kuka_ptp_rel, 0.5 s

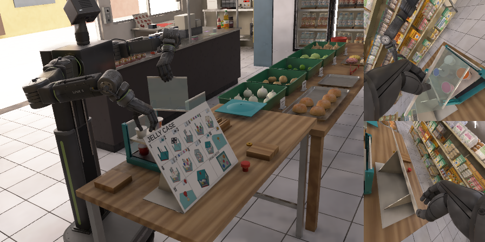R joints 85 70 -75 80 97 -63 -17, 575 -419 293, 0 0 -100, 90 43 0, 20, tips 12 23 104, 18 56 105, 4 56 106, -10 56 102, -24 57 92. L joints 93 29 -77 99 105 -66 -37, 485 -22 355, 23 -5 -97, 21 98 0, 0, tips 13 -34 104, 18 -48 106, 4 -45 105, -11 -42 102, -24 -43 92. Torso joints 774. Base. Camera 1144 -1417 763, -37 85 -37, 93 37 -8

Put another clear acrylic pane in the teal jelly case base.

L: PTP_REL {A1 -0.33, A2 -1.08, A3 0.34, A4 -0.28, A5 0.18, A6 -0.23, A7 -0.97}
